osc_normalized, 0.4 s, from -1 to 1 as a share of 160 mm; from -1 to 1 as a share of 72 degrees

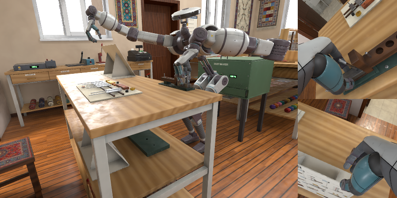R 853 -383 1149, -51 19 -84, 86 11 -50, 30, tips 21 33 153, 30 83 154, 6 83 154. L 573 549 860, -3 17 -98, -99 -14 1, 8, tips 22 -38 153, 23 -77 155, 9 -55 78. Camera 1108 1272 1034, -39 -88 -29, -91 42 -4

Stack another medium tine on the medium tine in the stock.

[0.000, 0.000, 0.000, 0.000, 0.000, 0.000, 0.51, 0.000, 0.000, 0.000, 0.000, 0.000, 0.000, 0.000, 0.000, 0.000, 0.000, 0.000, -0.004, 0.000, 0.000, 0.000, 0.85, -0.009, 0.088, 0.023, -0.013, -0.093, 0.026, 0.000, 0.000, 0.000]
